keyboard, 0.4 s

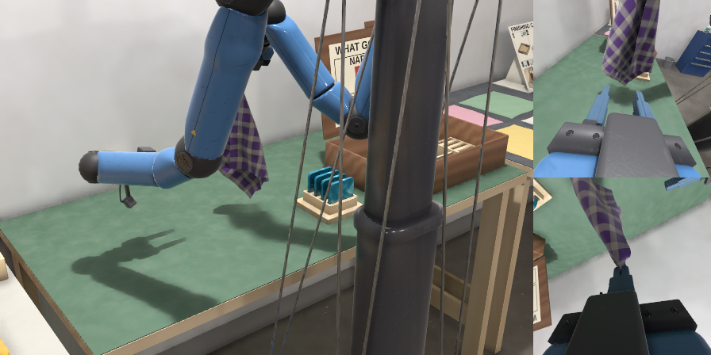R -76 468 1611, -35 80 48, -91 -16 -39, 2. L -231 669 1510, 77 26 59, 60 1 -80, 44. Base. Camera 1678, 0 42 91, 100 1 0

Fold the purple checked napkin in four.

R> a4 f1 w5 k6 e13 j8 L> d15 r1 s5 q5 x3
